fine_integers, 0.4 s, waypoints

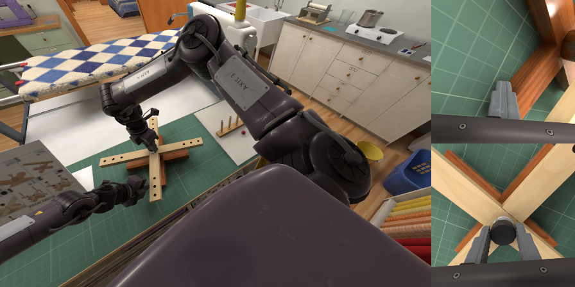R 570 -95 124, 0 0 -100, -95 -30 0, 35. L 475 4 20, 17 -55 -82, 24 -78 57, 0. Base. Head -44 54. Camera 110 -50 657, 42 -41 -81, -69 -72 0
56984,-9480,12414,25343,-18523,45,3466,47459,396,2044,25082,3754,1204,0,0,0,0,-7638,9434

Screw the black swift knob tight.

56983,-9431,12238,22627,-21737,37,3,47465,415,2044,25076,3754,1204,0,0,-1,0,-7634,9434
